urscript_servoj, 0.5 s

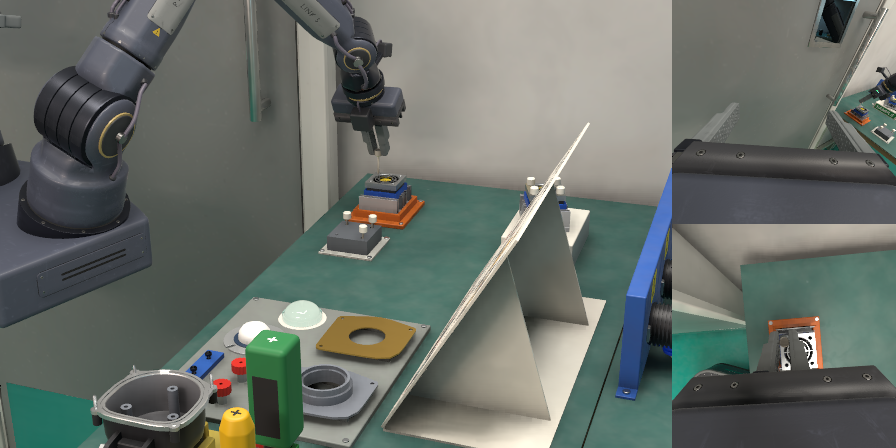R joints -9 40 -32 93 34 27 117, 585 -289 913, 42 13 -90, 33 -94 2, 12. L joints 45 -34 -36 150 60 71 49, 253 288 1118, 94 -29 -19, -27 -96 9, 110. Torso joints 529. Base. Camera -811 -1453 1532, 68 62 -39, 66 -75 -2
servoj([-0.1513, 0.7049, -0.5498, 1.6286, 0.5904, 0.4641, 2.0409]) # right
rq_move(228) # right
servoj([0.7782, -0.5903, -0.6343, 2.6150, 1.0402, 1.2359, 0.8592]) # left
rq_move(0) # left
set_torso([0.529])
set_base([0.000, 0.000, 0.0000])

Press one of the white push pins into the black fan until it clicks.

servoj([-0.0825, 0.7572, -0.4828, 1.6279, 0.6320, 0.4011, 1.9804]) # right
rq_move(255) # right
servoj([0.7779, -0.5909, -0.6308, 2.6157, 1.0425, 1.2335, 0.8601]) # left
set_base([0.000, 0.000, 0.0003])
